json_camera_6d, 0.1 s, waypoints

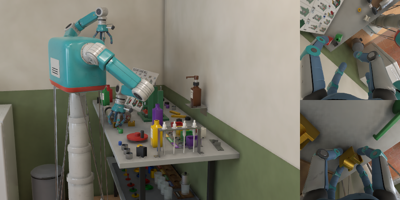R -208 143 2354, -21 97 15, -94 -16 -29, 46, tips 0 -30 123, 30 0 123, 0 30 123, -29 0 123. L -337 -407 2745, 0 98 20, 36 19 -91, 26, tips 0 20 123, 65 0 123, 0 -20 123, -66 0 123. Base. Camera 646, 0 -98 -21
{"right": {"position": [-0.208, 0.143, 2.354], "rotation": [0.254, 0.197, -0.947, -0.945, -0.159, -0.286], "gripper": 0.046, "thumb": [0.000, -0.030, 0.123], "index": [0.030, 0.000, 0.123], "middle": [0.000, 0.030, 0.123], "ring": [-0.029, 0.000, 0.123]}, "left": {"position": [-0.337, -0.407, 2.745], "rotation": [0.932, -0.071, 0.356, 0.363, 0.192, -0.912], "gripper": 0.026, "thumb": [0.000, 0.020, 0.123], "index": [0.065, 0.000, 0.123], "middle": [0.000, -0.020, 0.123], "ring": [-0.066, 0.000, 0.123]}, "base": [0.000, 0.000, 0.000]}

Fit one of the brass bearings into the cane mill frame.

{"right": {"position": [-0.209, 0.143, 2.354], "rotation": [0.247, 0.196, -0.949, -0.947, -0.160, -0.279], "gripper": 0.044, "thumb": [0.000, -0.025, 0.123], "index": [0.025, 0.000, 0.123], "middle": [0.000, 0.025, 0.123], "ring": [-0.025, 0.000, 0.123]}, "left": {"position": [-0.337, -0.407, 2.745], "rotation": [0.932, -0.073, 0.355, 0.363, 0.184, -0.914], "gripper": 0.026, "thumb": [0.000, 0.019, 0.123], "index": [0.064, 0.000, 0.123], "middle": [0.000, -0.019, 0.124], "ring": [-0.065, 0.000, 0.123]}, "base": [-0.001, 0.000, 0.000]}
